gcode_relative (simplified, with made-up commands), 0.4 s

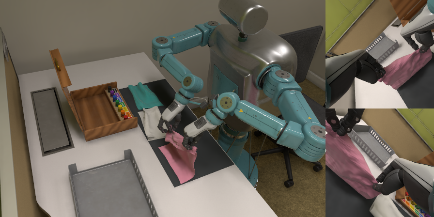R 494 116 124, -2 4 -100, 100 9 -2, 6, tips 15 32 124, 18 46 124, 4 62 124. L 480 262 182, -2 -3 -100, -100 7 2, 0, tips 12 -46 121, 21 -48 124, 4 -54 124. Base. Camera 913 838 955, -35 -67 -65, -91 42 5

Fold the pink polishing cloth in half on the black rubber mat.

T1 G91 G1 X-8.9 Y-0.6 Z-8.9 A-0.2 B0.7 C0.0 S0.0
T2 G91 G1 X-9.3 Y0.2 Z-9.4 A0.2 B0.6 C-0.3 S0.0
